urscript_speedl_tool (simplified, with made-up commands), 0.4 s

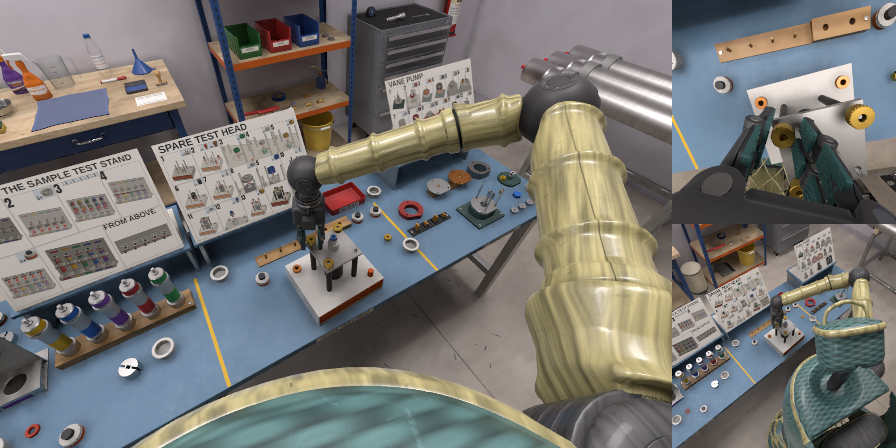R -69 681 556, -1 100 0, 100 1 4, 34. Head -16 48. Camera 889, 0 74 67, 100 0 0

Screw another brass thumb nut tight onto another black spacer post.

speedl(in_tool([-0.002, 0.000, -0.002, -0.01, -0.01, -1.97]), a=5)
rq_move(176)
set_head([0.00, 0.00])
